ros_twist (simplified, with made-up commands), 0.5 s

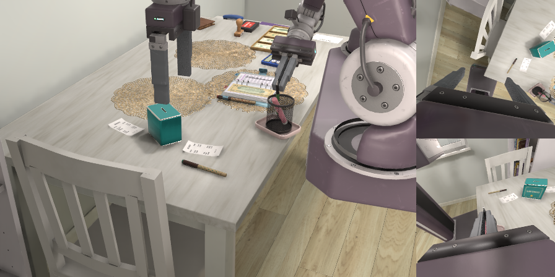R 275 -394 124, 15 86 -48, 99 -17 0, 7. L 405 40 303, 0 0 -100, 0 -100 0, 110. Camera 122 825 676, 23 -83 -51, -96 -27 0

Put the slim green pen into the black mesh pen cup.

right_twist: {linear: {x: -0.001, y: -0.008, z: -0.039}, angular: {x: 0.00, y: 0.00, z: 0.00}}
right_gripper: {position: 0.000}
left_twist: {linear: {x: 0.000, y: 0.001, z: 0.000}, angular: {x: 0.00, y: 0.00, z: 0.00}}
left_gripper: {position: 0.110}
